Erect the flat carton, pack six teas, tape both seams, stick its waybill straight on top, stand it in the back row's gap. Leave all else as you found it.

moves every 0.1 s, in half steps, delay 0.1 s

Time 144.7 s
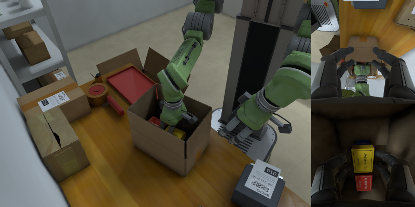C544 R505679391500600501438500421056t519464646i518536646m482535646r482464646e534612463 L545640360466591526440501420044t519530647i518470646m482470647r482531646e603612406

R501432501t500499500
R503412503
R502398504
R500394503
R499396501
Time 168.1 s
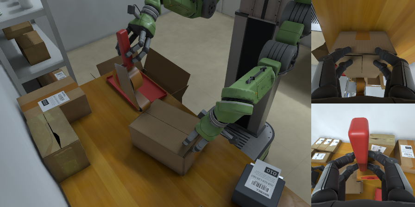C544 R469614423451553431422510562015t518483646i518515645m482515645r482483647e545616518 L523670376467590527438500421055t519535647i518464647m482465647r482535646e592622419

R500498500501500501500
R503508497
R510522493e503520500 Lt499503501e499504504
R517528488e504526498 Lm500498501e499502504
R521520484
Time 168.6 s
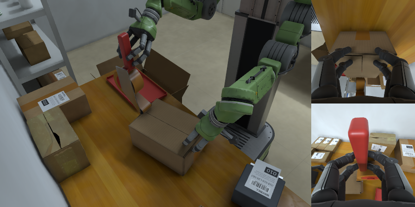C544 R470617422451553431422509562015t518483646i518515645m482515645r482483647e545617518 L523670376466590527438500421055t518535647i518464647m482465647r482535646e592622419

R530512476
R546510466
R557508457t500526486i500464479 Lt499503500
R561506453 Lr500503501
R564506450 L508500500m500497501
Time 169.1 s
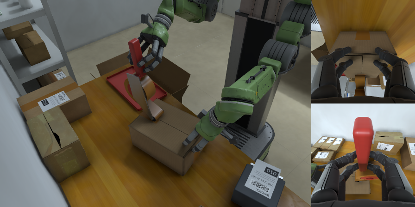C544 R481619413451552430422510562015t519484646i518516646m482515645r482484646e547619517 L523670376466590526438500421056t518536647i518464647m482465647r482536647e592622419

R565506449 L522472488
R565506449 L548450466494492492500t500506499i500495500m500492500r500508500
R566504453 L578448444488476478500t501509499i500489500m500489499r500509499
R568502454 L596460431483466468500t501513500i500484500m500486499r500513499
R566502453 L598466428482462464500t501516500i500482500m500484499r500515499
